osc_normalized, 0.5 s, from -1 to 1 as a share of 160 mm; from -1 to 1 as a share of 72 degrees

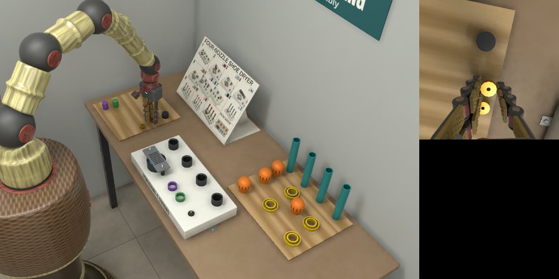R 521 423 798, -1 0 -100, 48 -88 0, 25. Base. Camera 228 -1116 2144, 25 68 -69, 95 -31 4

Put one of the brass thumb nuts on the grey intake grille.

[-0.040, -0.358, 0.250, 0.000, -0.001, 0.069, 0.67, 0.000, 0.000, 0.000]
